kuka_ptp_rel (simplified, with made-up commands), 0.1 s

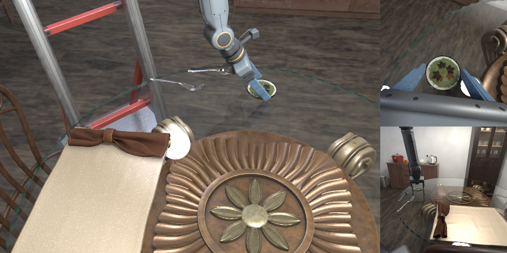R joints -25 64 106 131 27 14, 538 355 778, 27 50 -82, 88 -47 0, 102. Torso joints 782. Camera 1199 -381 1603, -58 38 -73, 58 81 -4

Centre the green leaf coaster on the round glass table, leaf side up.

PTP_REL {A1 0.89, A2 -1.35, A3 0.47, A4 -2.51, A5 -0.41, A6 1.83}
GRIP(96.0)
